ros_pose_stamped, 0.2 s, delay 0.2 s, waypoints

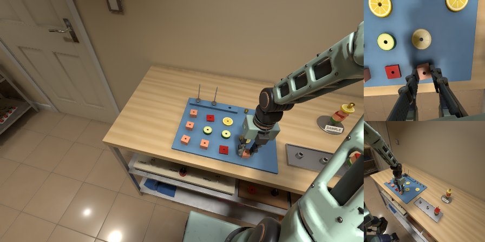R 391 8 50, 0 0 -100, 21 -98 0, 30. Base. Camera -7 157 659, 60 18 -78, 28 -96 0
pose: {position: {x: 0.3906, y: 0.0084, z: 0.0496}, orientation: {x: 0.994, y: 0.107, z: 0.000, w: 0.002}}
gripper: {position: 0.0297}
base: {forward: 0.0000, left: 0.0000, turn_left: 0.000}

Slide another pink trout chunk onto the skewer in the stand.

pose: {position: {x: 0.4041, y: -0.0578, z: 0.0886}, orientation: {x: 0.995, y: 0.102, z: 0.002, w: 0.003}}
gripper: {position: 0.0278}
base: {forward: 0.0006, left: 0.0005, turn_left: 0.000}
